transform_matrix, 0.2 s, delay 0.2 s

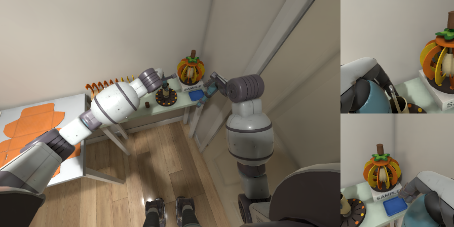R 537 -196 211, 12 46 -88, 88 -46 -12, 119, tips 21 -14 152, 30 130 154, 6 130 155. L 688 -12 121, 13 -32 -94, -97 -22 -6, 18, tips 22 -31 154, 23 -85 155, 9 -55 83. Base. Camera 115 -4 758, 51 -3 -86, -6 -100 0
right matrix: 0.462 0.878 0.124 0.537 0.757 -0.464 0.460 -0.196 0.461 -0.119 -0.879 0.211; gripper: 0.119; thumb: 0.021 -0.014 0.152; index: 0.030 0.130 0.154; middle: 0.006 0.130 0.155
left matrix: 0.192 -0.973 0.131 0.688 -0.922 -0.224 -0.315 -0.012 0.336 -0.060 -0.940 0.121; gripper: 0.018; thumb: 0.022 -0.031 0.154; index: 0.023 -0.085 0.155; middle: 0.009 -0.055 0.083
base: 0.000 0.000 0.000

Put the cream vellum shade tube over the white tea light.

left matrix: 0.194 -0.972 0.131 0.688 -0.922 -0.226 -0.314 -0.010 0.335 -0.059 -0.940 0.111; gripper: 0.003; thumb: 0.022 -0.037 0.153; index: 0.023 -0.079 0.154
